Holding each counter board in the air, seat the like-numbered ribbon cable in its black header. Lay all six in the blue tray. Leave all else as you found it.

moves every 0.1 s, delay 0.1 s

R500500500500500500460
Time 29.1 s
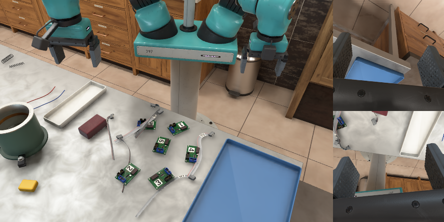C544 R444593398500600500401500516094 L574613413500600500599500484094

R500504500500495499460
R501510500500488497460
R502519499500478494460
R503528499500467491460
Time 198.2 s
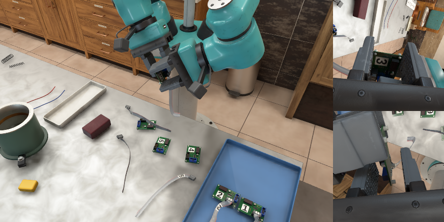C544 R500589384540585467413547516034 L497590371413550508453414520039

R471489517499498507500 L505500493492504497500
R466504520499499511500 L510501485483509494500
R465521522499499515500 L517502474473515489500
R468533523499499517500 L523503467466519486500
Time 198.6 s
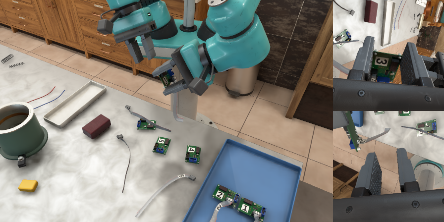C544 R486590393527590466407533513025 L502590364420559506450427547039

R477536521499499516500 L523505466467521485500
R485533519499499514500 L522505468469521485500
R488533517500499513500 L522506468471523484500
R491532516500499512500 L523505468473524484500
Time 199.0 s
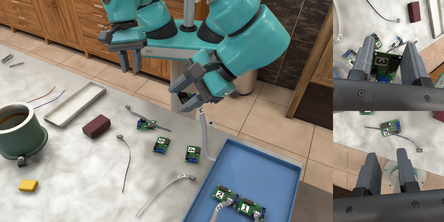C544 R478605402507594466401512512025 L512592350436577498462471588039

R492535515500499512500 L523508467474526483500
R493538515500498513500 L524507466475528481500
R493539515501498514500 L523508466477529480500
R493542514501499514500 L524510466478532479500
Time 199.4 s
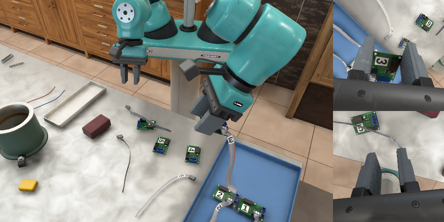C544 R474621409489594467401492509025 L522595335457590490501512599039

R492546512501499513500 L525514466480533478500
R493543508501499510500 L521522473485527482500
R494536503501499507500 L516530483491519487500
R496523500 L513536496496510492500
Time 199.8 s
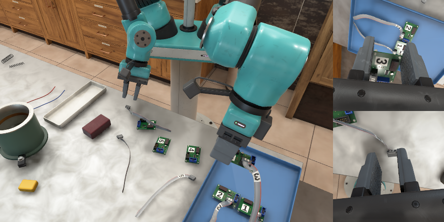C544 R471640412475591468403476508025 L532604324476595483545527585039

R498512499 L513539506501504495500
R499505500 L518539514505501496500
L522538518508500495500
R500500500 L526536519510499494500
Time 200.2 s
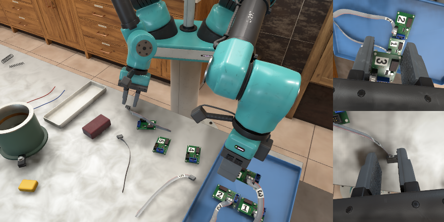C544 R471643412474591468403475508025 L539621329482598489550518585039

L528536518510500494500
L527537515509500495500
L525537512507500496500
L519534509504500498500
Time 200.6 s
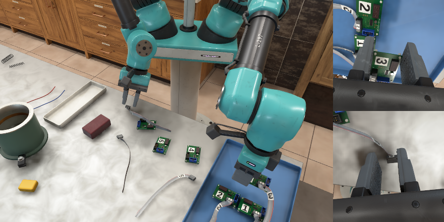C544 R471643412474591468403475508025 L551638336490599503550503586039

L514529506
L508522503
L504515501500500499500
L501508501
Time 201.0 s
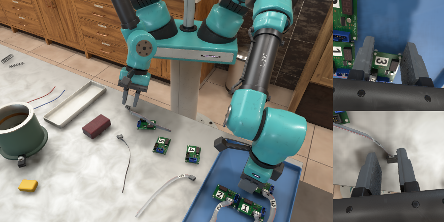C544 R471643412474591468403475508025 L555648338491600504550501586039

L500505500500500500510
L500502500500500500509
hold
hold
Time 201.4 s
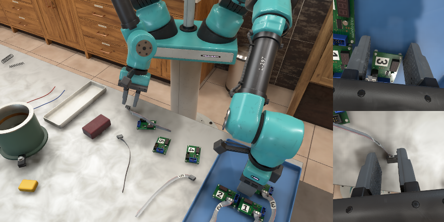C544 R471643412474591468403475508025 L555649338491600504550501586048

hold
L500498500
L500495500
L499490500
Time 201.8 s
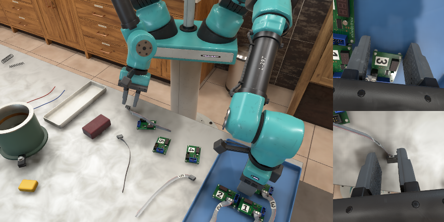C544 R471643412474591468403475508025 L555648338491600504550501586048

L499487500
L500488500
L501492500
L500496500
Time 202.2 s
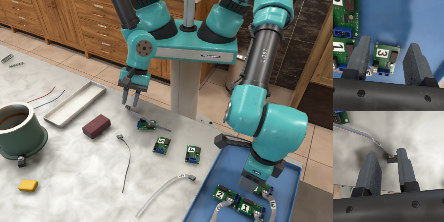C544 R471643412474591468403475508025 L555643338491600503550501586048

hold
L500500500
hold
R500500500500500500496
R499501497499499501500
R497502494
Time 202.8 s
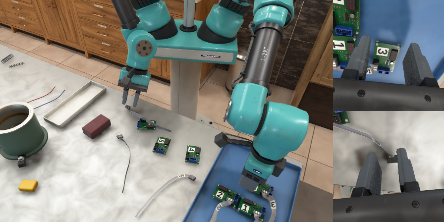C544 R471643412474591468403475507021 L555643338491600504550501586048

R495505493499499500500
R495509493
R497509494500499500500
R498506496500499500486
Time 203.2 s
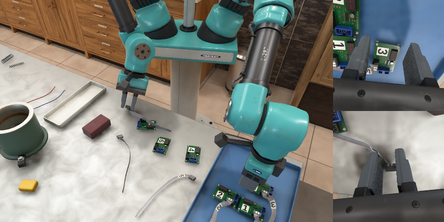C544 R469646409474591466403475506021 L555643338491600504550501586048

R499503499
hold
hold
L500499500500500500506
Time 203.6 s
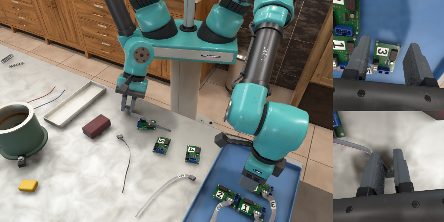C544 R469647408475591466403475505016 L555643338491600504550501586048

R500498500 L497493503500504500500
R500494500 L493486507499509500500
R500483500500498499500 L484478516498520499500
R501473499501496499500 L475474526497532499500
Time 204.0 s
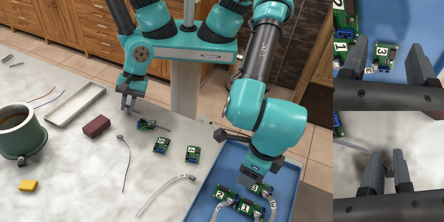C544 R469645408475591466403475505016 L553639340492600503559502581054

R501465499503490498500 L465479535496541499500
R503463498505484496500 L461492540496544498500
R503466498505481495500 L460503540497543497500
R503473497505481495500 L465511536498539497500
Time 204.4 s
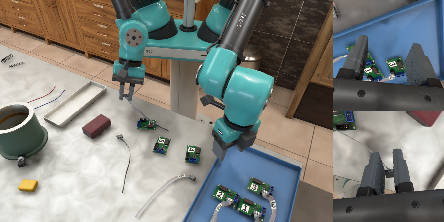C544 R469630408486593467403480486016 L537632356496600501595503531054

R503477497504482495500 L470517530498533498500
R503480498503483496500 L477520522499525499500
R502481497502483496500 L483523517500518499500
R502482497501484496500 L490518510500509500500
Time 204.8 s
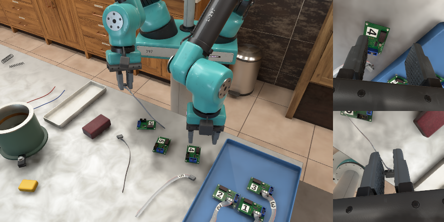C544 R471620407501595470409489459016 L525640368500600500599500485054

R502483497501485496500 L496511505500503500500
R503483497501485496500 L499505501
R504482497501484496500
R504480496500483495500 L500500500
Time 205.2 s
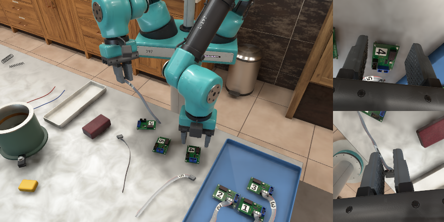C544 R472612405514595473421495440016 L523644370500600500598500480054

R504478495499481494500
R504476494498479493500
R505473493497477492500
R506469491495474491500
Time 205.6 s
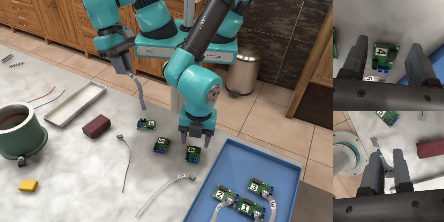C544 R474602403531592477441499419016 L523644370500600500598500480054

R507466489493472489500
R507467489492472488500
R505473491493477490500
R503483493495486494500
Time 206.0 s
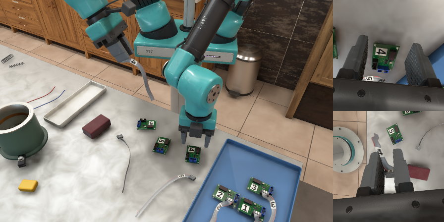C544 R477588398553583484478496403016 L523644370500600500598500480054

R502493496498493497500
R501498499
hold
hold
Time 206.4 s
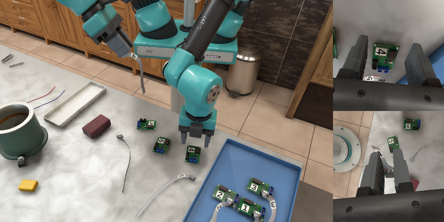C544 R477584397558581487487494401016 L523644370500600500598500480054

hold
hold
hold
hold
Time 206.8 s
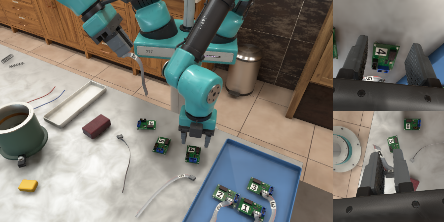C544 R477584397558581487487494401016 L523644370500600500598500480054

hold
hold
hold
hold
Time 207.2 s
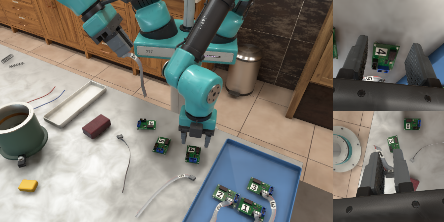C544 R477585397558581487487494401016 L523644370500600500598500480054

hold
hold
hold
hold
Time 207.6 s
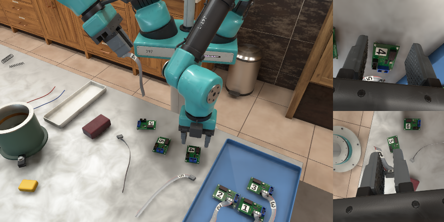C544 R477585397558581487487494401016 L523644370500600500598500480054

hold
hold
L500503499500500500496
L499507499
L499511498
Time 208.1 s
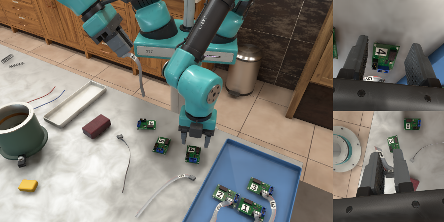C544 R477585397558581487487494401016 L523645369500600500598500480050

L499512498500499501500
L499510499
L499506500500500500476
L500502500
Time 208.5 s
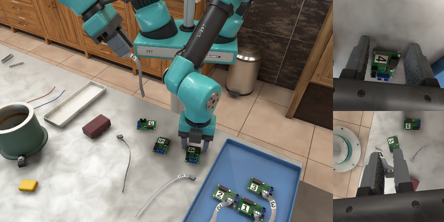C544 R477585397558581487487494401016 L523650369499600500598501481046

hold
L500500500
hold
L500496500
L500489500
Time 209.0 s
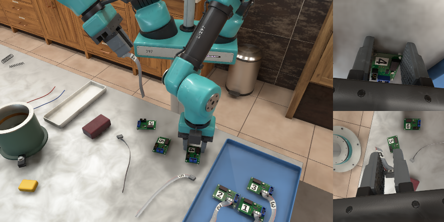C544 R477585397558581487487494401016 L523650369500600500598501481039

L499478500500496502500
L497469501501489504500
L495465501503478507500
L493465501505466511500
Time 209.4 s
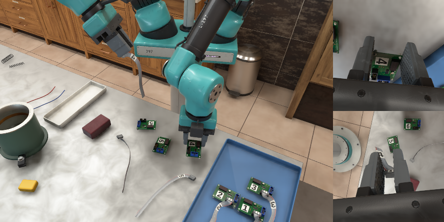C544 R477585397558581487487494401016 L522639369495600501600505493039

L492469501508459513500
L490471501510455514500
L489473501513454515500
L488472501516454515500
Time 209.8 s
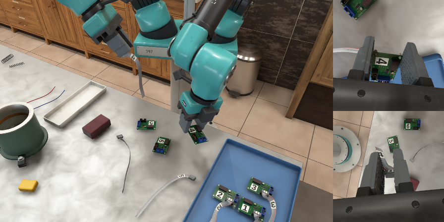C544 R477584397558581487487494401016 L518625370474596503581520556039

L488474501520456514500
R501500500 L486472501523456514500
R508500500499500499500 L486473501525457514500
R517499500 L485473501527460514500
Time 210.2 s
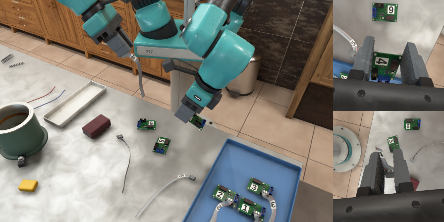C544 R478585397558581487487494401016 L512613370451587505522506597039

R531498500498500498500 L485474501530462513500
R543499499497500496500 L485474501532463513500
R550500496497500496500 L484474501534465513500
R550502494497500496500 L484475501536468513500
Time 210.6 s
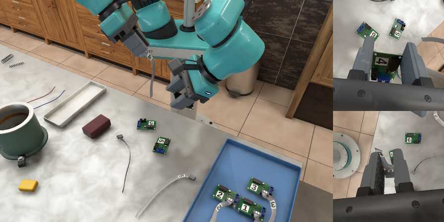C544 R493584396561578484486491401016 L506602370430572507467460586039

R543503491497500496500 L484476502537471512500
R532504489497500496500 L485478501536475511500
R519505491 L488483501527482509500
R510504493499500499500 L492489500519488506500
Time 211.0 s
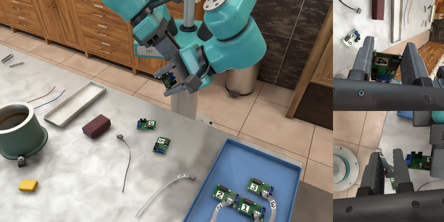C544 R510586392565574481486487402016 L499592371416554508452419534039

L496495500509495503500
L499499500
hold
R500500500
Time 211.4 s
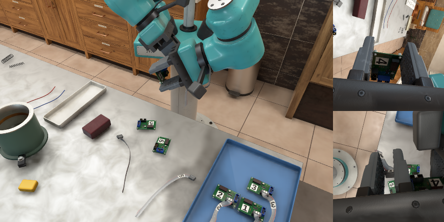C544 R512586391565573481486487402016 L497590371413549508453414520039

hold
hold
hold
hold
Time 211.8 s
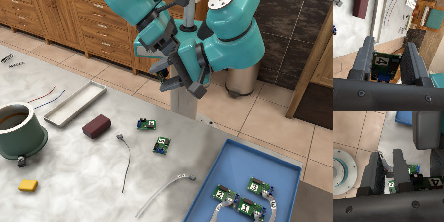C544 R512586391565573481486487402016 L497590371413549508453414521039

hold
hold
hold
R500500497500501501500
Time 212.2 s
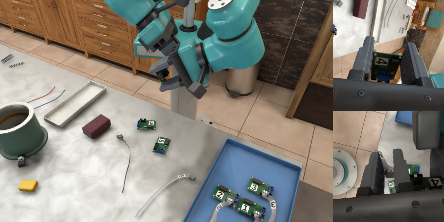C544 R512586391565573481486487402016 L497590371413549508453414521039

R499500493500501503500
R498501488500501505500
R497502484500502506500
R498502484500502506500
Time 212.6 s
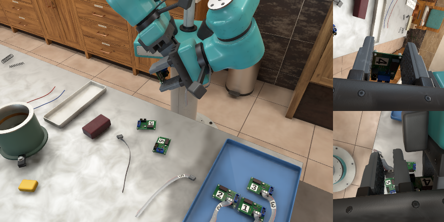C544 R511587386560578480485486402016 L497590371413549508453414521039

R498502486500501505500
R498501491
R499501495
hold
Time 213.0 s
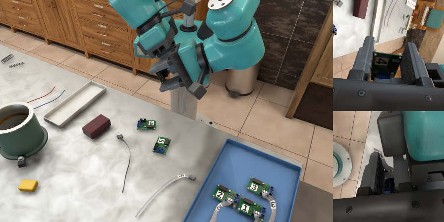C544 R510587382556580479485485402016 L497590371414549508453414520039

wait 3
R499501499
R498501499
R497501498501501500500
R496501498
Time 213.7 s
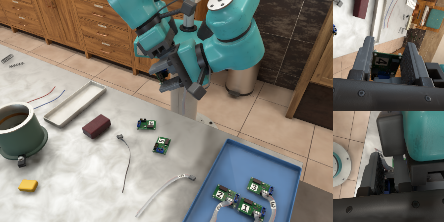C544 R510588382556580479485485402016 L497590371414550508453414521039

R497502499
R498502500
R497502500
R496502500
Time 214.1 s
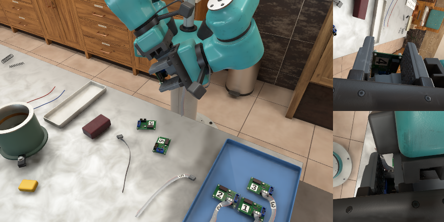C544 R509588382556580479484486402016 L497590371413549508453414521039

hold
R497502500
hold
R497501500
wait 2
R498501500
hold
R499502501
hold
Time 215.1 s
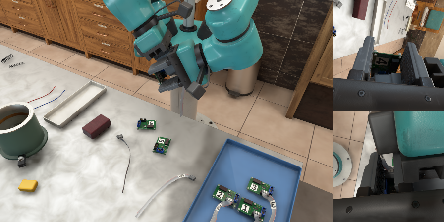C544 R509588382556580479484486402016 L496590371413549507453414521039

R499501501
R498500500
hold
R497501500
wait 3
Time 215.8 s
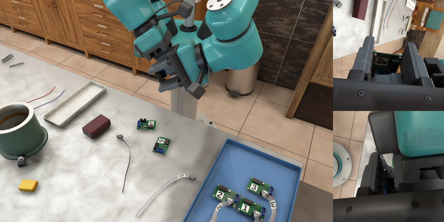C544 R508588382556580479484486402016 L496590371413549507453414521039

R497501500
R498501500
hold
R500500500
R501498500
R501497500
R501497500
